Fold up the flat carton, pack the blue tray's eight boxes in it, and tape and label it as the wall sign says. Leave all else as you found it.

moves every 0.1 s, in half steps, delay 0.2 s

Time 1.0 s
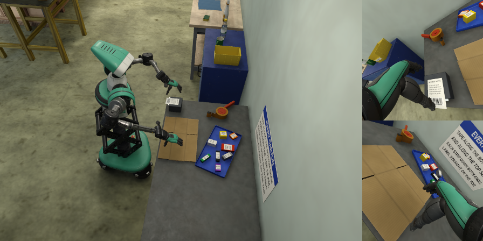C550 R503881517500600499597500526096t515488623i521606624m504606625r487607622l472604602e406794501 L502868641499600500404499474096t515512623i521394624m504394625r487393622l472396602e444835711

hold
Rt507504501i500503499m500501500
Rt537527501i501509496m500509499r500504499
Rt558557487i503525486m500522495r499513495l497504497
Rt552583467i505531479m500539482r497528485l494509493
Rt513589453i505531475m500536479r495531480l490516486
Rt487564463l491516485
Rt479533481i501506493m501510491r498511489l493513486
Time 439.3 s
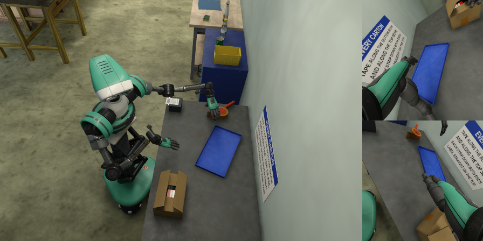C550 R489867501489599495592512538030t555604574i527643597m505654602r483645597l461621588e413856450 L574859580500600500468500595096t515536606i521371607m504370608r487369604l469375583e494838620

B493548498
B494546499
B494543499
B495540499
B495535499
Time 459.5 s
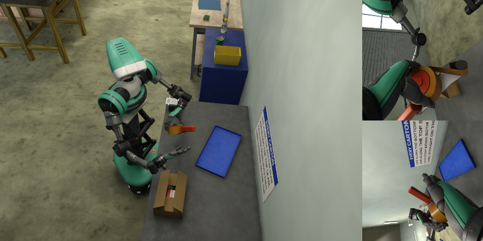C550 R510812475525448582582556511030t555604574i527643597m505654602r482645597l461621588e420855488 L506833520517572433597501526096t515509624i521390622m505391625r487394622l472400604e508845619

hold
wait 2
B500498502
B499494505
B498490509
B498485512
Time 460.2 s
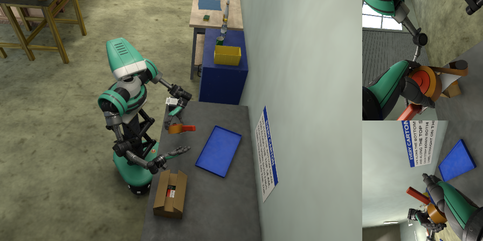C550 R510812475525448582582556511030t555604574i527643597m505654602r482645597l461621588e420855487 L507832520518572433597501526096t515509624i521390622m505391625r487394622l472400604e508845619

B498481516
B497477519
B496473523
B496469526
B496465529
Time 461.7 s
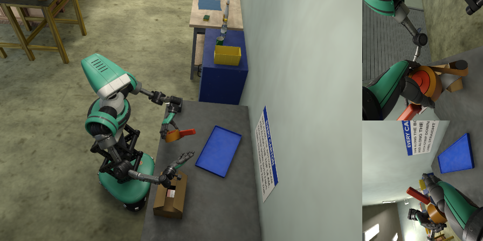C550 R517812460496448586574556537030t555604574i527643597m505654602r482645597l461621588e428855442 L499832501539572442583501556096t515509624i521390622m505391625r487394622l472400604e468845595

B494439551
B494439551
B494439551
Lt496452500i499524506r503511502 B493439551
B493439552
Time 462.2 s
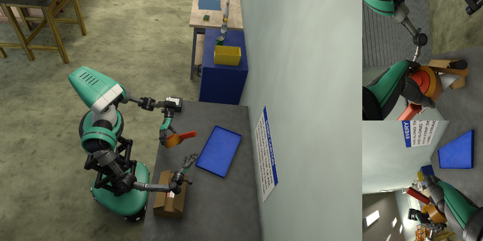C550 R523812453481448583566556550030t555604574i527643597m505654602r482645597l461621588e438855419 L498832490549572450571501570096t515509624i521390622m505391625r487394622l472400604e450845577

B494440551
B494441550
B494442548
B494444547
B494446545
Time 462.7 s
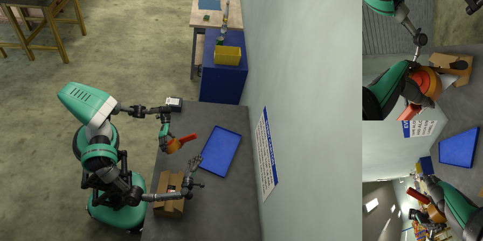C550 R530812447466448579556556561030t555604574i527643597m505654602r482645597l461621588e452855399 L499832479557572460557501582096t515509624i522390622m505391625r488394622l472400604e436845557

B494448544
B494450542
B495453540
B495456537
B495460534
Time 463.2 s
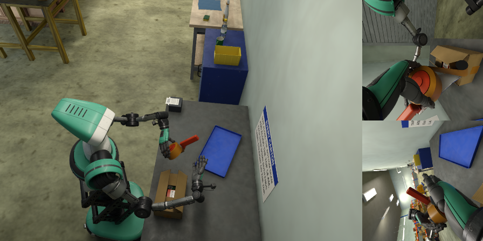C550 R537812443455448573546556569030t555604574i527643597m505654602r482645597l461621588e467855384 L501832470562572469544501590096t515509624i522390622m505391625r488394622l472400604e427845537

B495463531
B496467528
Lt498452501i498523506r502511502 B497470525
B497474521
B497478518
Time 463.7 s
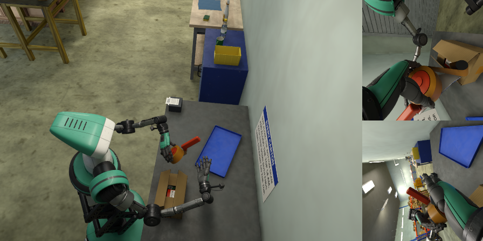C550 R541812441448448568539556573030t555604574i527643597m505654602r482645597l461621588e479855375 L503832464565572475535501594096t515509624i522390622m505391625r488394622l472400604e423845523

B497483515
B498487511
B499492507
B500496504
hold
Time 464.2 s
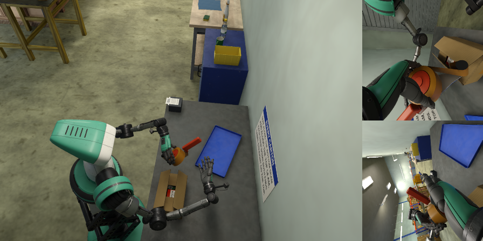C550 R544812440444448565535556575030t555604574i527643597m505654602r482645597l461621588e485855371 L505832461566572479530501595096t515509624i522390622m505391625r488394622l472400604e421845516

hold
hold
hold
hold
hold
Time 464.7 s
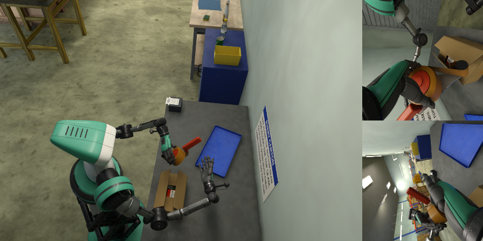C550 R544812441444448565534556575030t555604574i527643597m505654602r482645597l461621588e485855371 L505832462566572479529501596096t515509624i522390622m505391625r488394622l472400604e421845516

hold
hold
Re502494479
Re507482453
R498500499e509472437
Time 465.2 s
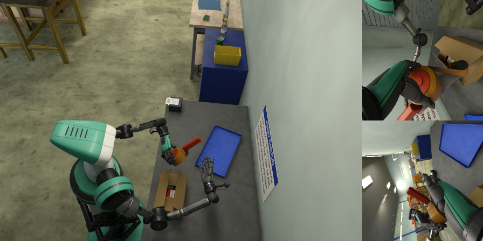C550 R544812441444448565534556575030t555604574i527643597m505654602r482645597l461621588e485855370 L505832462566572479529501596096t515509624i522390622m505391625r488394622l472400604e421845516

Re510466435
Re510462439
R498500499e511456444 Lt499452501i497523506m499522502r501511502
Re510454450
Re510460461
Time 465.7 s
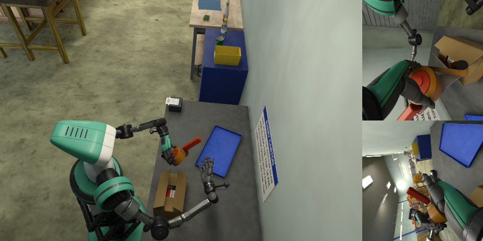C550 R544812441444448565535556575030t555604574i527643597m505654602r482645597l461621588e488846355 L505832462566572479529501596096t515509624i521389622m504391625r488395622l472400604e421845516

hold
R500500500
hold
hold
R498498499t501499500i500499501m500498502r500499501
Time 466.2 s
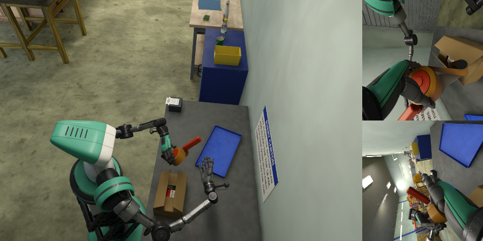C550 R545812441444448565535556575030t555604574i527643597m505654602r482645597l461621588e489841350 L505832462566572479529501596096t516509624i520389622m504392625r487395622l472400604e421845516

Rt504493503i498493508m499487512r502486513l503494506 Lt497452501m501522501r503510502
Rt508491503i497495506m499485514r503485513l505490509
Rt530477505i496488511m499484513r503485513l504490509
Rt536472502i498485512m499483511r501483510l499486509
Rt532468503i499485511m499482510r500483509l498485508 Lt496452501i499523506
Rt522460505i500484510m500481509r500482508l499486507
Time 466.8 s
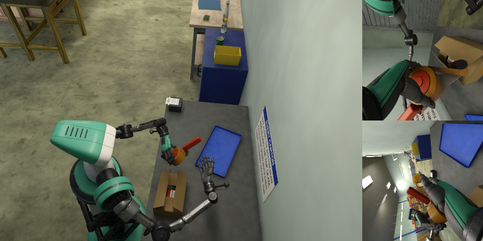C550 R544812441444449565535556575030t573590579i523634606m504637617r485629612l466608599e489841350 L505832462566572479529501596096t516509624i520389622m504392625r487395622l472400604e421845516

Rt514458506i500483508m500481507r501482506
Rt507457507i499483507m500480506r501481505
Rt499457507i499482506m500480504r501481504
Rt494457503i499482504m501480503r501482502
Rt492457498i499482503m501485501r501487500
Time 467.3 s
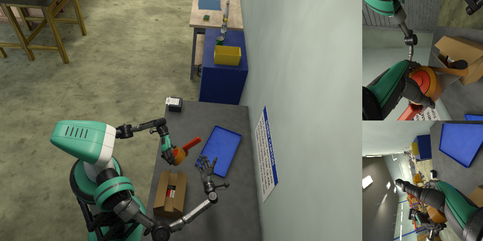C550 R544812441444449565535556575065t603525588i522605622m503604630r486597624l465590609e489841350 L505832462566572479529501596096t516509624i521389622m504392625r488395622l472400604e421845516

Rt491464495i499482502m500490499r501491499 Lt495452501r502511502
Rt493477496i499484501m500494498r500494498
Rt491487502m500495498r500494498
R498498499t489494506m500494498
Rt488495508m500494497
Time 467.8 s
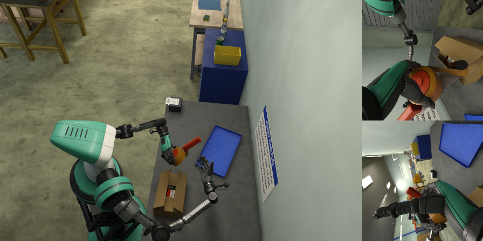C550 R544812441444449565535556575091t591476587i521579626m504586629r487580623l464589609e489841350 L505832462566572479529501596096t515510624i521390622m504392625r487395622l472400604e421845516

Rt481493510m500495497
Rt476494513m500496497
Rt477496511
Rt477497509
R498504504t477495505 L500504500
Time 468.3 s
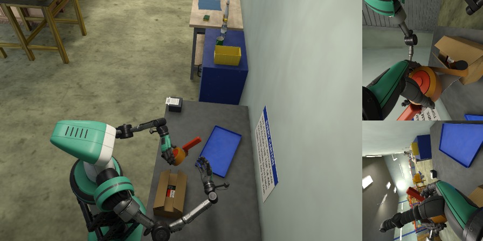C550 R544812441444449565535556575091t566472604i521578625m504578625r487578622l465589609e489841350 L505832462566572479529501596096t515510624i521390622m504392625r487395622l472400604e421845516

R498512510t476498505 L500514500500500500500
R498528521t478499503 L503530499499500502500
R499548534t478500502 L507548499498502504500
R501562548t483501501 L509552499498502504500t497451501i498522506
R503568560 L507542499
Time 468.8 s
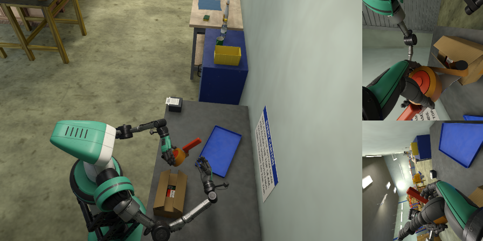C550 R544817445444448565535556575095t528468613i521578625m504578625r487578622l465589609e489844353 L506838461565573478530502595096t514510624i521390622m504392625r487395622l472400604e420847515

R504556569 L503522499
R506540578 L498508499500500500500
R509520582e519498564
R513508583e521490565
R512502570e517488557
